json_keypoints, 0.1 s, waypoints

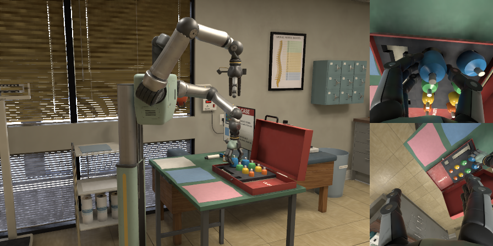R 482 -50 533, 0 0 -100, 0 100 0, 126, tips 0 -75 145, 23 74 147, 0 74 147, -23 74 147. L 484 304 69, 0 0 -100, 85 53 1, 51, tips 0 37 145, 23 -24 146, 0 -32 146, -23 -20 147. Base. Camera 503 -1680 631, -17 97 -15, 99 17 0
{"right": {"points": [482.5, -49.8, 653.1, 482.2, -123.1, 533.2, 482.2, 23.0, 532.9], "thumb": [0.0, -75.3, 145.1], "index": [23.0, 73.6, 146.7], "middle": [0.0, 73.6, 146.7], "ring": [-23.0, 73.6, 146.7]}, "left": {"points": [483.5, 303.2, 188.8, 514.0, 322.6, 69.0, 453.8, 284.9, 68.6], "thumb": [0.0, 36.7, 144.6], "index": [23.0, -24.0, 146.4], "middle": [0.0, -32.0, 146.4], "ring": [-23.0, -20.2, 146.6]}, "base": [0.0, 0.0, 0.000]}

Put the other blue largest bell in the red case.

{"right": {"points": [482.6, -50.2, 652.8, 482.4, -123.4, 532.9, 482.5, 22.7, 532.7]}, "left": {"points": [481.6, 305.3, 184.6, 505.2, 321.3, 64.7, 457.8, 291.3, 64.5], "thumb": [0.0, 26.5, 143.2], "index": [23.0, -17.3, 144.6], "middle": [0.0, -27.1, 145.8], "ring": [-23.0, -14.9, 145.3]}, "base": [0.4, -0.1, -0.001]}
